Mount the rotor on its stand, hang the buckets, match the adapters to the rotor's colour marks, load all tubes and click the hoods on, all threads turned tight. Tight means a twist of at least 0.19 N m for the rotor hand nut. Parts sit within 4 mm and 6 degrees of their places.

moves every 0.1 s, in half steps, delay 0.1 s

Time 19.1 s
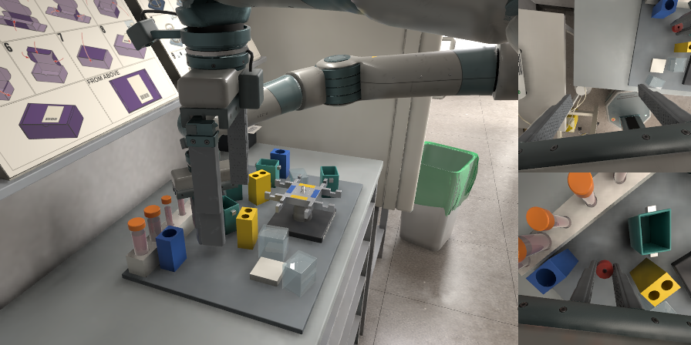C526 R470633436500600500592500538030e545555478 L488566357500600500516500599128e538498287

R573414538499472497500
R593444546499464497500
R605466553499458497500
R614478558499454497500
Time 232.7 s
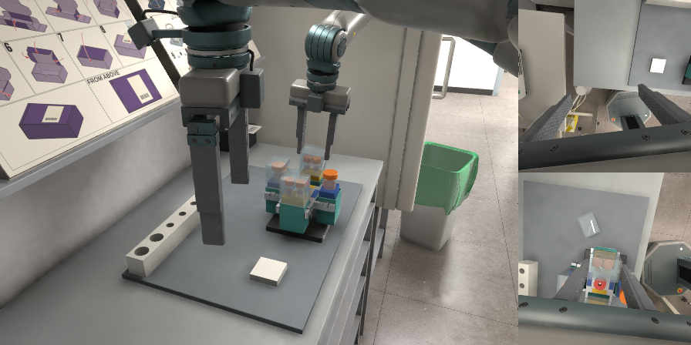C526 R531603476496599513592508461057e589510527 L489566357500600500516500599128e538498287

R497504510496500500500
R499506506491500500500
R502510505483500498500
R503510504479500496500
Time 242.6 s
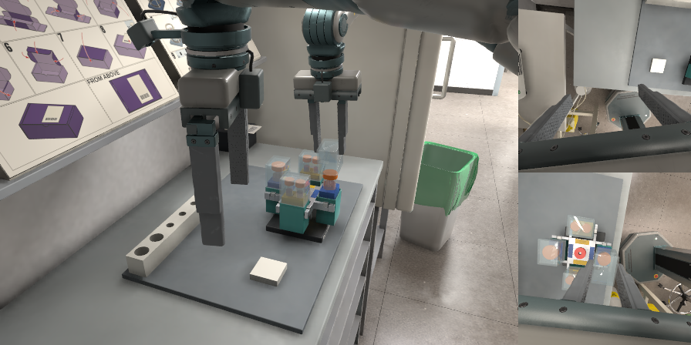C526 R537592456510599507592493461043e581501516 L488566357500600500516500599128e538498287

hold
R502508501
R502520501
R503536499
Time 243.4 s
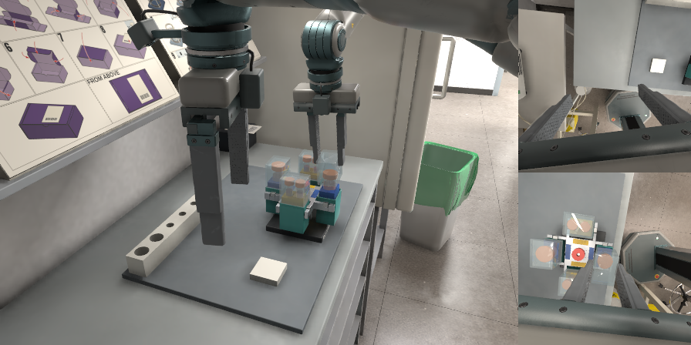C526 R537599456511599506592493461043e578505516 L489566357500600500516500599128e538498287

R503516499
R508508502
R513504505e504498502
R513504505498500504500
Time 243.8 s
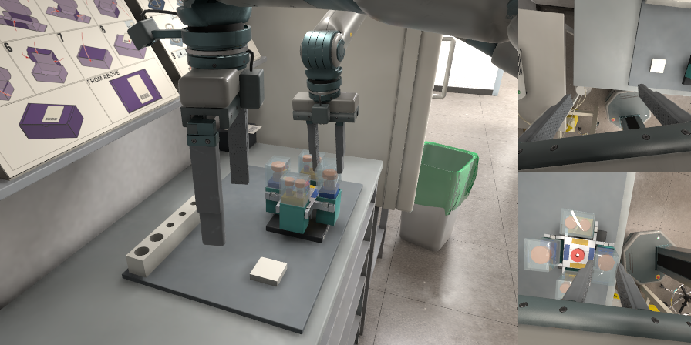C526 R537603456511599506592493461043e577507516 L489566357500600500516500599128e538498287

R510506503495500509500
R506510501493500514500
R504510502492500516500
R504508502492500511500
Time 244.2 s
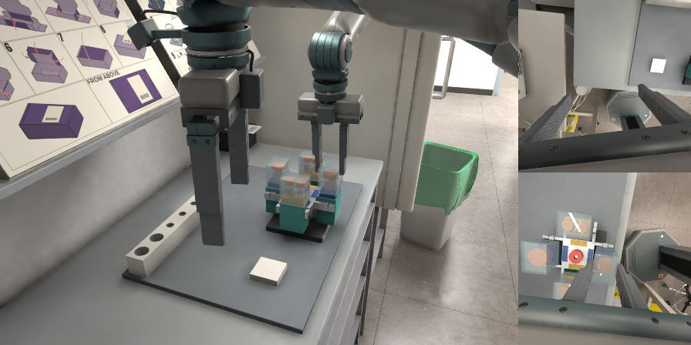C526 R538605456506600504592496461043e580507519 L489566357500600500516500599128e538498287

R503502499495500506500
hold
hold
R503504499
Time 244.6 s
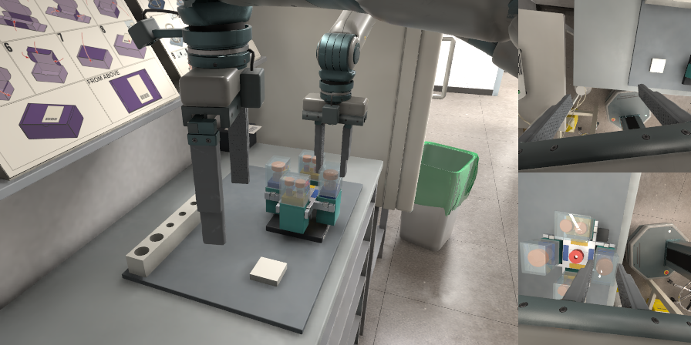C526 R538606457500600500592500461043e583509523 L489566357500600500516500599128e538498287

R503510499501500503500
R504522500
R503528499
R502536501
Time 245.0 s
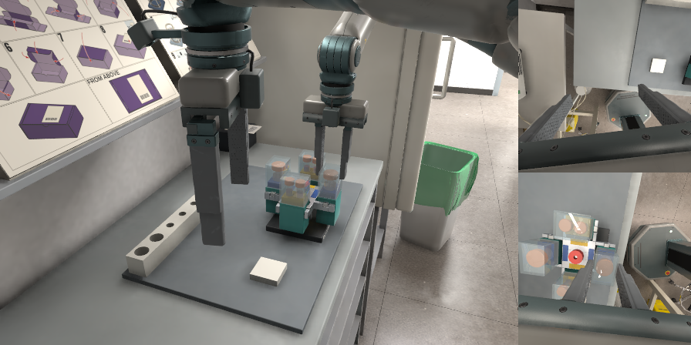C526 R538607457499600501592501461043e583510523 L489566357500600500516500599128e538498287

R502542501
R502542501
hold
R502528501
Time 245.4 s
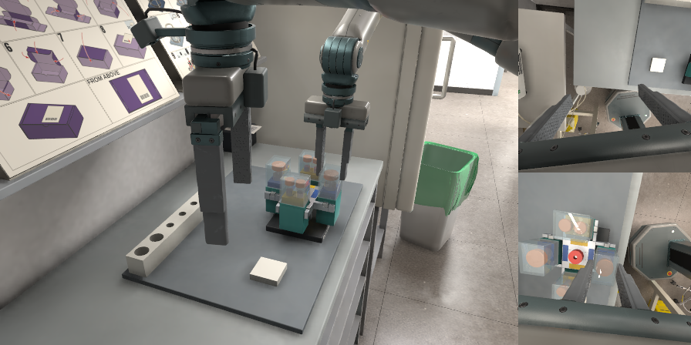C526 R538607456498600501592502461043e582510523 L489566357500600500516500599128e538498287

R502514501
R504500502
R504488502e502490496
R504486500
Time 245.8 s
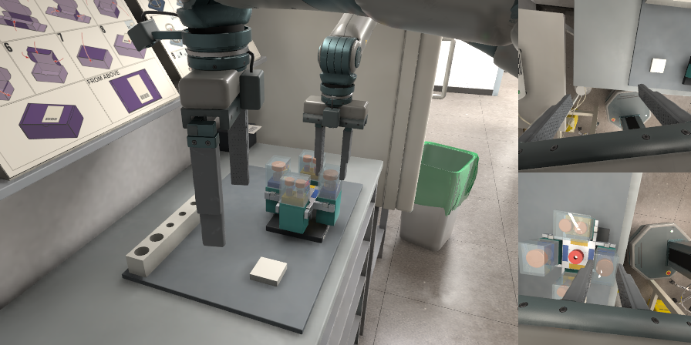C526 R538607457500600501592501461043e583511523 L488566357500600500516500599128e538498288

hold
hold
hold
hold
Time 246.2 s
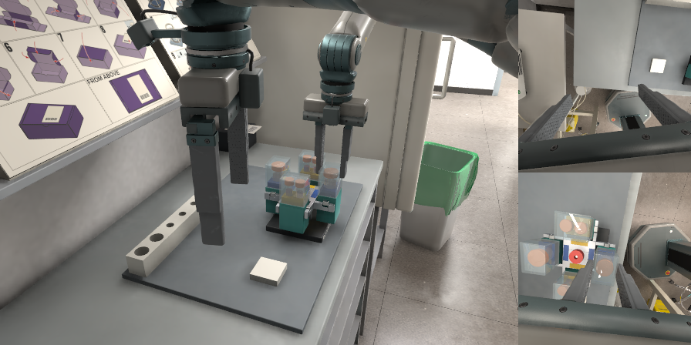C526 R538606457499600501592501461043e583509523 L489566357500600500516500599128e538498287

hold
R501502498
R503508499
R503506499
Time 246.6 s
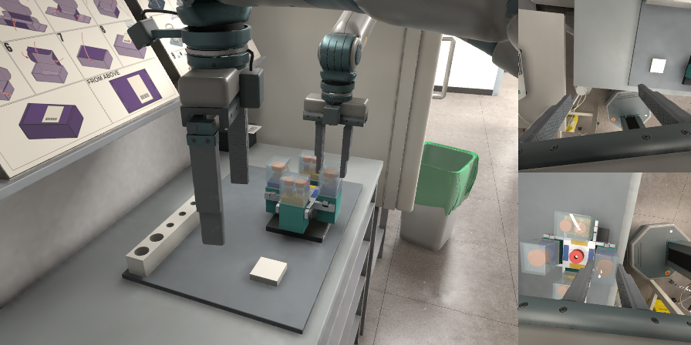C526 R538606457499600501592501461043e583509523 L488566357500600500516500599128e538498287

hold
hold
R501498498500500500514
hold
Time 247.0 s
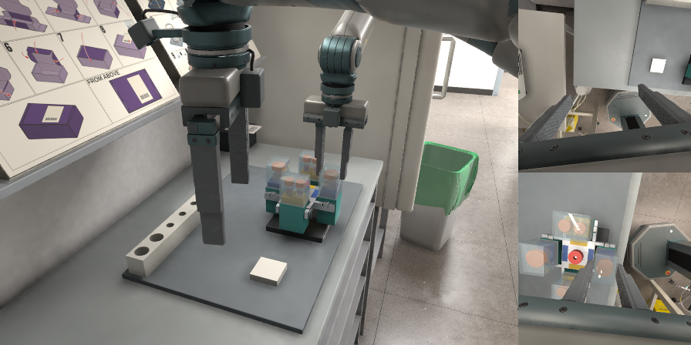C526 R538607457499600500592501461043e583510523 L489566357500600500516500599128e538498287

hold
hold
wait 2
R506474501
R515448501
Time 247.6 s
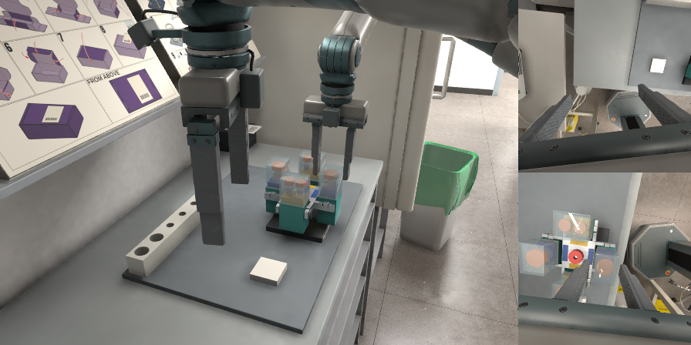C526 R538607457500600500592501461057e583510523 L489566357500600500516500599128e538498287

R543434500
R575436499e547468518
R602444499e559470526
R611450499e562474528
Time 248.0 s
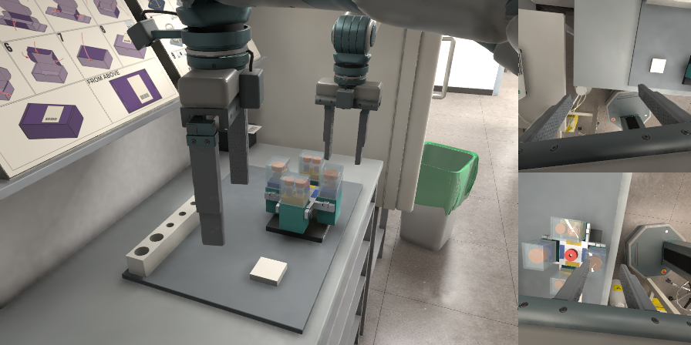C526 R546596457499600500592501461057e589505525 L489566357500600500516500599128e538498287

R599462500e554484526
R577472500e540490519
R546484499499500497500e522496509
hold
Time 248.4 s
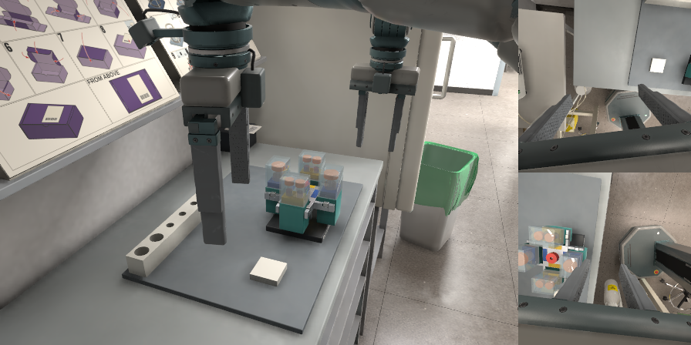C526 R563590457499600500592501461057e600501530 L489566357500600500516500599128e538498287

R508498497
hold
hold
R503498499
hold
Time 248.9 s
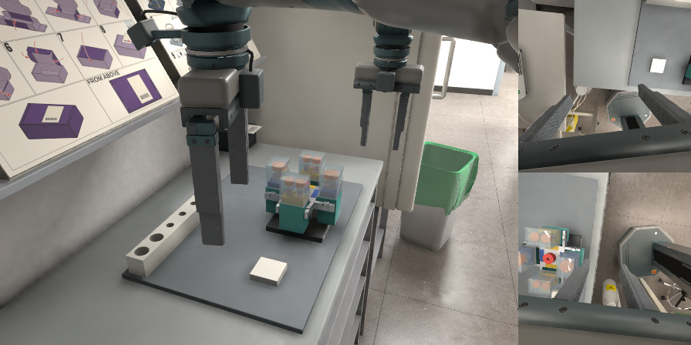C526 R564589456500600500592500461057e601501530 L488566357500600500516500599128e538498287

hold
hold
hold
hold
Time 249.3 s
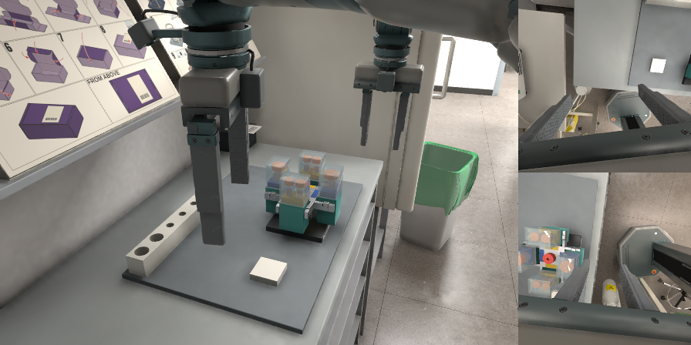C526 R564589457500600500592500461057e601501530 L489566357500600500516500599128e538498287

hold
hold
hold
hold
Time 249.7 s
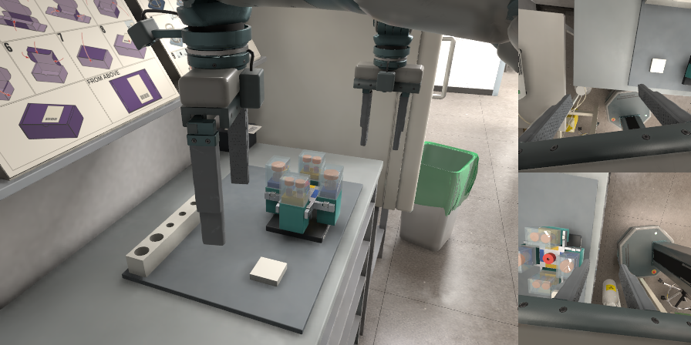C526 R564589457500600500592500461057e601501530 L489566357500600500516500599128e538498287

done
